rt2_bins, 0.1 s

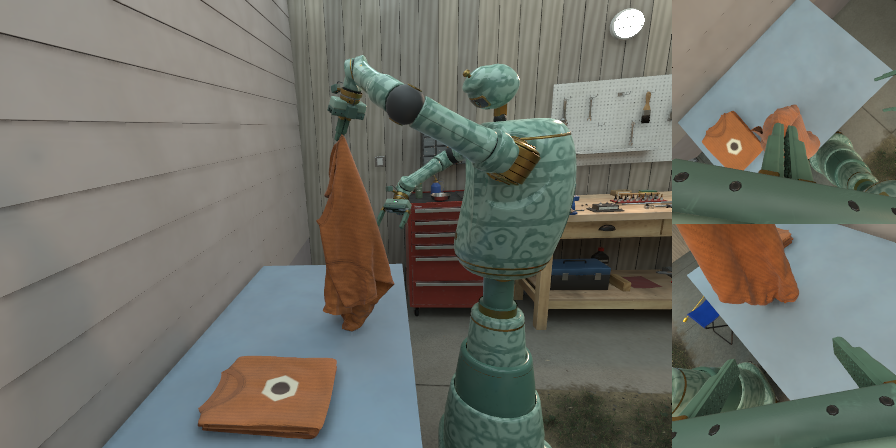R 402 -261 311, 31 65 -69, 89 -45 -2, 110. L 518 74 701, 38 -18 -91, -76 -63 -19, 3. Base. Camera 225 1233 723, 26 -93 -25, -97 -25 -7

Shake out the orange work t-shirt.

0 129 129 128 130 125 131 0 127 128 128 132 128 116 255 128 128 128
